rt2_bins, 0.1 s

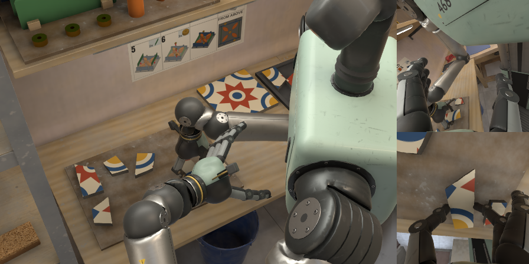R 361 -233 54, -2 0 -100, -63 -78 1, 42, tips 0 -33 145, 23 92 137, 0 27 146, -23 92 138. L 203 -26 371, -63 -74 -25, -53 64 -56, 126, tips 0 76 145, 23 -74 147, 0 -74 147, -23 -74 147. Camera 207 641 1190, 10 -66 -74, -99 -16 0

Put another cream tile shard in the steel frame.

0 123 121 133 128 128 126 199 128 128 128 128 126 129 128 128 128 128 126 129 128 128 128 128 128 128 0 128 128 128 128 128 128 128 128 128 128 128 128
